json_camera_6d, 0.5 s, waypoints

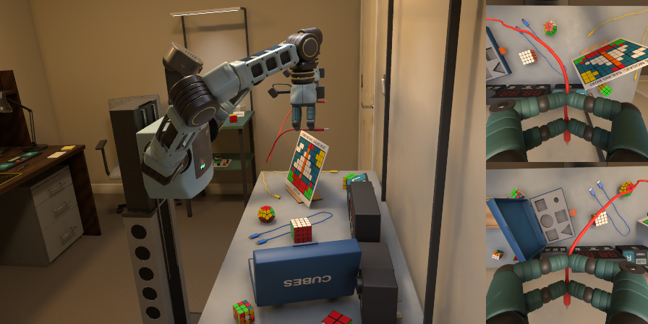R 164 -76 1072, 8 94 32, 20 -33 92, 0, tips 19 -5 109, 19 7 109, -19 7 109, -19 -7 109. L 235 -200 1406, 8 94 34, 20 -35 91, 0, tips 19 5 109, 19 -7 109, -19 -8 109, -19 8 109. Base. Camera 701, -8 -94 -32
{"right": {"position": [0.164, -0.076, 1.072], "rotation": [-0.977, 0.009, 0.212, 0.197, -0.334, 0.922], "gripper": 0.000, "thumb": [0.019, -0.005, 0.109], "index": [0.019, 0.007, 0.109], "middle": [-0.019, 0.007, 0.109], "ring": [-0.019, -0.007, 0.109]}, "left": {"position": [0.235, -0.200, 1.406], "rotation": [-0.977, 0.004, 0.214, 0.199, -0.352, 0.914], "gripper": 0.000, "thumb": [0.019, 0.005, 0.109], "index": [0.019, -0.007, 0.109], "middle": [-0.019, -0.008, 0.109], "ring": [-0.019, 0.008, 0.109]}, "base": [0.000, 0.000, 0.000]}

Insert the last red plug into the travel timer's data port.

{"right": {"position": [0.233, -0.013, 1.102], "rotation": [-0.979, 0.013, 0.204, 0.188, -0.330, 0.925], "gripper": 0.000, "thumb": [0.019, 0.002, 0.103], "index": [0.019, -0.004, 0.100], "middle": [-0.019, -0.004, 0.100], "ring": [-0.019, 0.003, 0.100]}, "left": {"position": [0.266, -0.061, 1.437], "rotation": [-0.974, 0.005, 0.228, 0.189, -0.538, 0.821], "gripper": 0.000, "thumb": [0.019, -0.003, 0.103], "index": [0.019, 0.005, 0.100], "middle": [-0.019, 0.003, 0.100], "ring": [-0.019, -0.003, 0.100]}, "base": [0.000, 0.000, 0.000]}
